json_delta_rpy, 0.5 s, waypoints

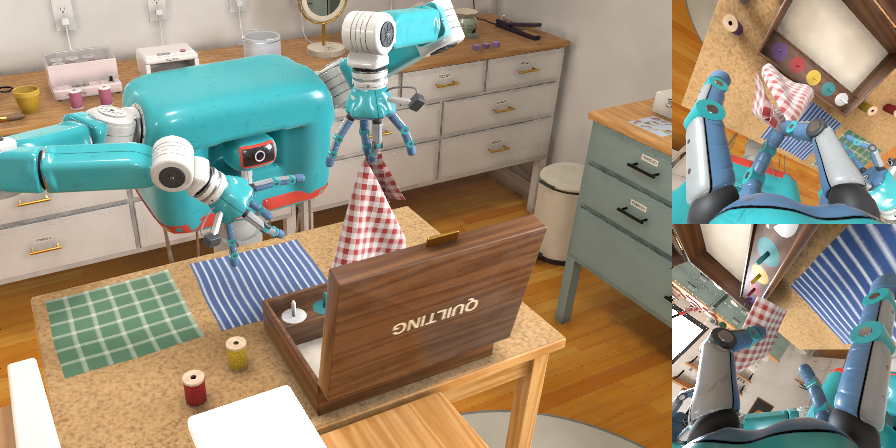R 421 -97 178, 13 73 -67, -99 16 -2, 56, tips 0 -34 123, 97 0 108, 0 35 123, -96 0 109. L 463 83 283, 9 -1 -100, 96 -27 9, 0, tips 0 4 120, 75 0 122, 0 -9 120, -75 0 122. Base. Camera 1396 -550 794, -74 45 -50, 51 86 0

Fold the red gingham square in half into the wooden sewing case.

{"right": {"position": {"x": -35.2, "y": 14.8, "z": -25.0}, "rotation": {"roll": 17.0, "pitch": -1.9, "yaw": 2.5}, "thumb": {"thumb_x": 0.0, "thumb_y": -0.6, "thumb_z": 0.0}, "index": {"index_x": 0.1, "index_y": 0.0, "index_z": 0.2}, "middle": {"middle_x": 0.0, "middle_y": -0.1, "middle_z": 0.1}, "ring": {"ring_x": -0.3, "ring_y": 0.0, "ring_z": -0.2}}, "left": {"position": {"x": -49.9, "y": -11.0, "z": 16.2}, "rotation": {"roll": 0.4, "pitch": 2.8, "yaw": 0.1}, "thumb": {"thumb_x": 0.0, "thumb_y": -7.1, "thumb_z": -4.3}, "index": {"index_x": 0.1, "index_y": 0.0, "index_z": -0.1}, "middle": {"middle_x": 0.0, "middle_y": 9.9, "middle_z": -6.3}, "ring": {"ring_x": -0.3, "ring_y": 0.0, "ring_z": -0.2}}}
